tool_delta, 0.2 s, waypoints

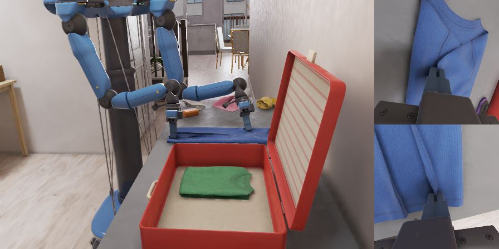R -87 552 1465, -2 99 -14, -12 -14 -98, 4. L 268 549 1508, 12 83 -54, -10 -53 -84, 3. Base. Camera 574, -1 32 95, 100 4 0

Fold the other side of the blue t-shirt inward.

R501500497501500500532 L501500495499500500533 B500500500
